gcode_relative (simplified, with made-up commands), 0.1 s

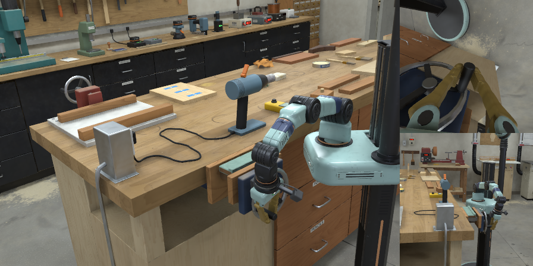R 293 264 801, -6 -27 -96, 69 69 -24, 15. Camera 368 1187 1425, 10 -92 -37, -99 -8 -7

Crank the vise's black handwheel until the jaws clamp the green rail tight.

G91 G1 X-3.8 Y-4.2 Z17.4 A0.1 B-0.2 C-0.1 S13.6
